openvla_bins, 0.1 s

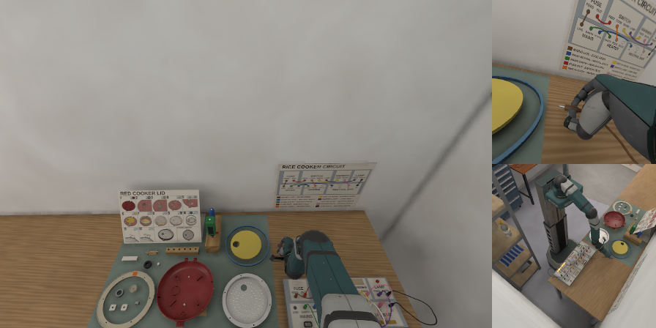R 178 426 1184, -29 38 88, 45 -75 48, 0, tips 18 35 107, 19 55 109, 7 45 62. Base. Camera 1150, 0 -75 -66

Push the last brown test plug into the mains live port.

124 128 123 128 129 113 0 128 128 128 128 128 128 128 128 128 128 128 128
